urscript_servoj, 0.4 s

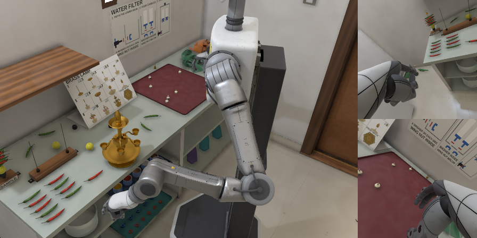R joints -35 37 29 103 50 -49 -3, 249 -708 132, 1 0 -100, 93 -37 1, 53, tips 13 16 134, 26 85 135, 7 86 135, -11 43 71. L joints -31 39 19 126 39 -63 12, 343 561 205, 0 0 -100, -99 -17 0, 0, tips 27 -85 102, 31 -119 131, 6 -43 70, -11 -41 64. Torso joints 915. Base. Camera 26 1246 1189, 14 -79 -60, -98 -20 2
servoj([-0.6106, 0.6537, 0.5117, 1.7997, 0.8781, -0.8598, -0.0478]) # right
rq_move(124) # right
set_thumb([0.013, 0.016, 0.134]) # right
set_index([0.026, 0.085, 0.135]) # right
set_middle([0.007, 0.086, 0.135]) # right
set_ring([-0.011, 0.043, 0.071]) # right
servoj([-0.5393, 0.6795, 0.3388, 2.1960, 0.6746, -1.0967, 0.2077]) # left
rq_move(255) # left
set_thumb([0.027, -0.085, 0.102]) # left
set_index([0.031, -0.119, 0.131]) # left
set_middle([0.006, -0.043, 0.070]) # left
set_ring([-0.011, -0.041, 0.064]) # left
set_torso([0.915])
set_base([0.000, 0.000, 0.0000])

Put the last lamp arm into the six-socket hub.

servoj([-0.7476, 0.6854, 0.5314, 1.6342, 1.2346, -0.7099, -0.4489]) # right
rq_move(123) # right
set_index([0.026, 0.086, 0.135]) # right
set_ring([-0.011, 0.043, 0.070]) # right
servoj([-0.5384, 0.6798, 0.3382, 2.1963, 0.6734, -1.0980, 0.2086]) # left
set_thumb([0.027, -0.085, 0.103]) # left
set_index([0.031, -0.118, 0.131]) # left
set_middle([0.006, -0.043, 0.069]) # left
set_ring([-0.011, -0.041, 0.065]) # left
set_base([0.000, 0.000, 0.0001])
